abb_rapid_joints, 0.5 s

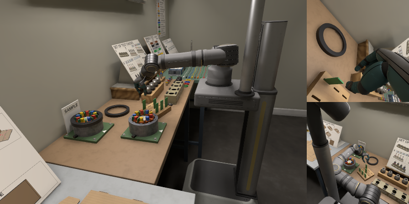R joints -102 81 -86 94 41 61 40, 436 251 945, -4 -30 -95, 91 -41 9, 18, tips 13 18 104, 13 60 105, 6 36 62. Torso joints 576. Base. Camera 76 1114 1274, 30 -87 -38, -95 -31 -5
MoveAbsJ [-101.6,80.6,-85.9,93.8,41.2,60.7,40.2], vmax, fine, tool0;
g_MoveTo 17.6;
Set_thumb [12.7,18.0,104.0];
Set_index [12.7,60.3,105.3];
Set_middle [5.7,36.1,62.2];
Set_torso [576.2];
Set_base [0.0,0.0,0.0];

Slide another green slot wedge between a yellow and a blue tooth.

MoveAbsJ [-101.5,81.9,-83.7,94.2,42.2,58.8,41.2], vmax, fine, tool0;
g_MoveTo 17.5;
Set_thumb [12.8,18.6,104.0];
Set_index [12.8,59.5,105.3];
Set_middle [5.7,36.2,62.4];
Set_base [0.0,-0.1,0.0];
